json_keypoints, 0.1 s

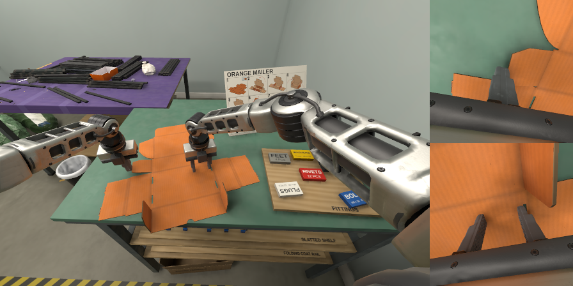R 536 -79 15, 0 0 -100, 0 -100 0, 51. L 590 192 35, 9 1 -100, 1 -100 -1, 0. Base. Head -15 43. Camera 116 -21 527, 71 -19 -67, -26 -97 0
{"right": {"points": [535.9, -78.5, 134.7, 535.7, -43.1, 14.7, 536.0, -114.3, 14.8]}, "left": {"points": [579.0, 190.6, 154.3, 590.1, 182.4, 34.6, 590.0, 202.4, 34.9]}, "base": [0.0, 0.0, 0.000], "head": [-0.263, 0.743]}

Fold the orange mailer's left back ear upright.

{"right": {"points": [536.6, -79.6, 116.8, 536.7, -43.9, -3.3, 536.8, -115.7, -3.1]}, "left": {"points": [582.0, 167.9, 177.6, 592.5, 149.3, 59.1, 592.4, 169.4, 57.6]}, "base": [0.0, 0.1, 0.001]}
